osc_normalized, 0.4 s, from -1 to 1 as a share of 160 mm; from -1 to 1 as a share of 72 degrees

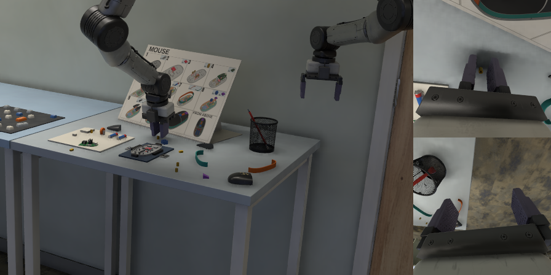R 54 -265 197, 0 0 -100, -43 -90 0, 94. L 320 158 23, 16 -17 -97, -74 -68 0, 22. Base. Camera -1479 734 542, 89 -37 -27, -36 -93 6

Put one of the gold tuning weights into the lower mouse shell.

[0.000, 0.000, 0.000, 0.000, 0.000, 0.000, -1.00, 0.000, 0.000, 0.000, 0.000, 0.000, 0.000, 1.00, 0.000, 0.000, 0.000]
